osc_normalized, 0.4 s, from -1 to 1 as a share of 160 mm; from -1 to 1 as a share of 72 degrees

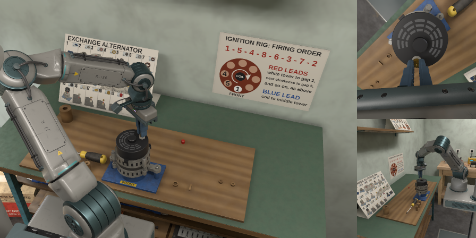R 436 3 213, 0 -1 -100, 56 83 0, 9. Base. Camera -416 -314 1087, 73 17 -67, 26 -96 4

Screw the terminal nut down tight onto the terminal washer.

[0.000, 0.000, 0.000, 0.000, 0.000, 0.003, 0.65, 0.000, 0.000, 0.000]
